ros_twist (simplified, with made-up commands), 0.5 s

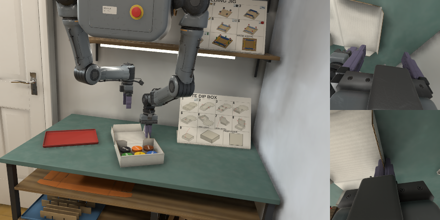R 350 -46 23, -8 -3 -100, 43 -90 -1, 6. L 444 109 163, -6 -2 -100, 90 43 -6, 94. Base. Camera -992 -278 603, 95 10 -30, 13 -99 8

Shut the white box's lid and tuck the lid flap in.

right_twist: {linear: {x: -0.007, y: -0.005, z: 0.026}, angular: {x: 0.12, y: -0.28, z: 0.00}}
right_gripper: {position: 0.003}
left_twist: {linear: {x: 0.001, y: -0.002, z: 0.000}, angular: {x: 0.00, y: 0.00, z: 0.00}}
left_gripper: {position: 0.094}
cmd_vel: {linear: {x: 0.000, y: 0.000}, angular: {z: 0.000}}
